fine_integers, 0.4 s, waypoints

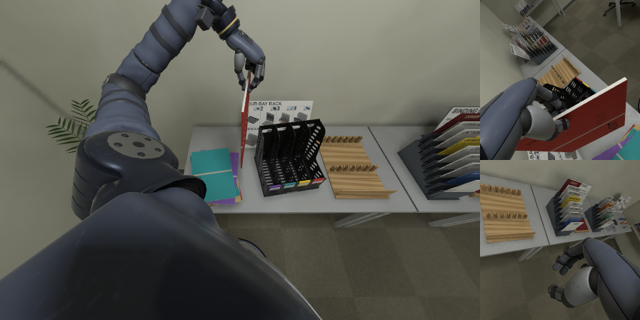R 513 -381 1310, -9 0 -100, 99 -5 -9, 22, tips 15 28 124, 23 65 125, 6 65 125, -10 40 66, -22 39 60. L 443 336 1336, -8 -2 -100, -58 82 3, 0, tips 15 -38 125, 23 -53 125, 6 -53 124, -10 -43 56, -22 -41 51. Base. Head 43 57. Camera 101 48 1624, 39 37 -84, 68 -73 0
51289,-38137,131040,-22367,-21211,988,2208,1475,2811,12448,2349,6493,12515,629,6545,12545,-971,3973,6636,-2156,3912,5960,44346,33582,133634,9261,-29203,-58,42,1479,-3766,12464,2274,-5307,12495,583,-5309,12393,-991,-4315,5556,-2171,-4137,5088,0,0,0,7502,10018

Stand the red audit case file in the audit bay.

51316,-38189,131011,-22359,-21206,982,2199,1462,2820,12447,2347,6497,12514,627,6549,12542,-971,3960,6613,-2127,3918,5910,49988,27322,141090,10484,-29090,1720,0,1946,-6425,11321,2087,-4303,12078,524,-4399,11898,-1005,-4344,5537,-2131,-4136,5086,-2,1,2,7494,10016
